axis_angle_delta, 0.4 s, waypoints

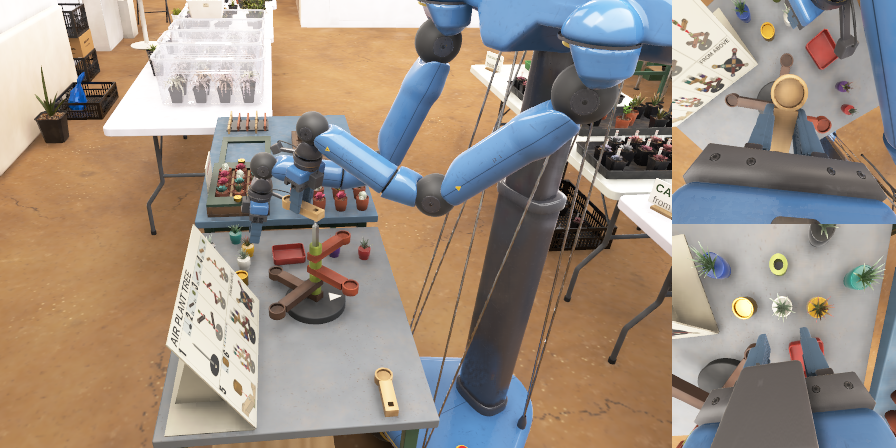R 513 -420 122, 16 -6 -99, -34 -94 0, 45. L 451 -235 301, 7 -17 -98, -92 -38 0, 29. Base. Camera 960 831 989, -42 -73 -53, -87 49 2

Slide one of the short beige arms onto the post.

right position: 0.0 0.0 0.0
left position: 0.1 0.0 -3.3; gripper: 1.7
base: 0.0 0.0 0.0
